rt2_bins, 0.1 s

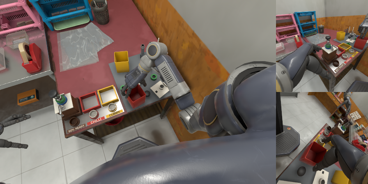R 384 -124 144, 0 0 -100, -17 99 0, 96, tips 15 -12 123, 24 104 125, 6 106 126, -10 40 66, -21 39 59. L 349 374 192, 4 -61 -79, -92 28 -26, 96, tips 15 12 123, 21 -106 124, 4 -106 125, -13 -107 122, -28 -104 102. Base. Head -22 64. Camera 90 -22 763, 41 -16 -90, -37 -93 0

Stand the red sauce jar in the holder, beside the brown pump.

0 128 128 122 128 128 128 27 128 128 128 128 128 128 128 128 128 128 128 128 128 128 128 128 128 128 128 128 128 0 128 128 128 128 128 128 128 128 128 128 128 128 128 128 128 128 128 128 128 128
